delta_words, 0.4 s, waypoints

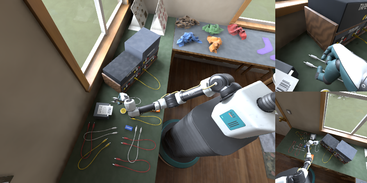R -133 999 456, -50 87 1, 3 0 100, 11, tips 17 29 107, 17 66 108, 6 44 74, -10 40 66, -22 39 60. Base. Camera 1054, 3 88 48, 100 -3 0

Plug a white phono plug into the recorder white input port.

R left 42 down 38 away 3 ccw 11t500499500i500501500m500500500r500500500l500500500 B500500500
